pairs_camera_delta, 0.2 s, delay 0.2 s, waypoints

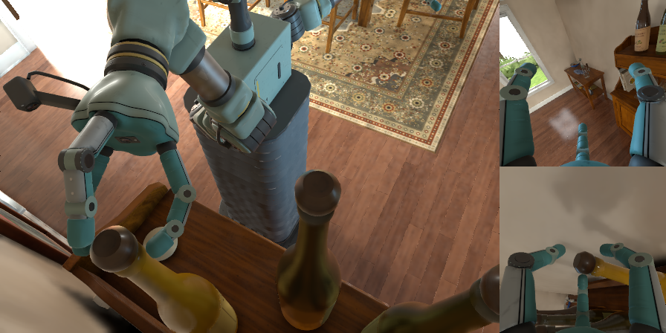R -119 60 296, -4 94 -34, 13 34 93, 61, tips 0 -38 146, 33 19 146, -33 19 146. L 427 -415 779, 50 76 -42, -86 37 -36, 142, tips 0 82 147, 71 -41 147, -71 -41 147. Camera 2057, -11 -53 -84

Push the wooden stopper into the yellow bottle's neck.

R: position x=+3 y=+0 z=+18 rotation rx=+0.1 ry=+0.1 rz=+0.0 grip=+1 thumb thumb_x=+0 thumb_y=-1 thumb_z=+0 index index_x=+1 index_y=+0 index_z=+0 middle middle_x=+0 middle_y=+0 middle_z=+0 | L: position x=+0 y=+0 z=+0
